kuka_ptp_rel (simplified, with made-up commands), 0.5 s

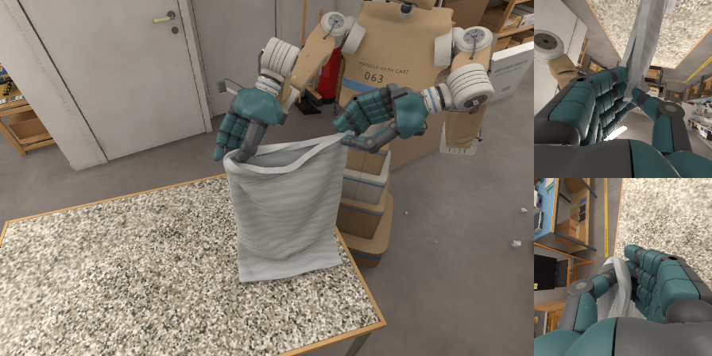R joints 65 27 82 9 -105 153, 761 -323 505, 66 -22 -72, -67 -60 -44, 0, tips 0 -13 179, 43 13 183, 14 13 183, -14 13 183, -43 13 183. L joints 66 11 87 67 -97 -97, 613 -73 543, 18 -84 -52, 90 35 -25, 0, tips 0 24 179, 43 -2 183, 14 -2 183, -14 -2 183, -43 -2 183. Torso joints 547. Camera 1260 -39 1049, -63 -25 -74, -35 94 -3

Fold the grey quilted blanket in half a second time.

R: PTP_REL {A1 -11.98, A2 7.50, A3 13.13, A4 11.43, A5 -5.22, A6 2.79}
R: GRIP(0.2)
L: PTP_REL {A1 -3.31, A2 -7.40, A3 -6.17, A4 7.58, A5 -7.92, A6 -2.18}
L: GRIP(0.0)
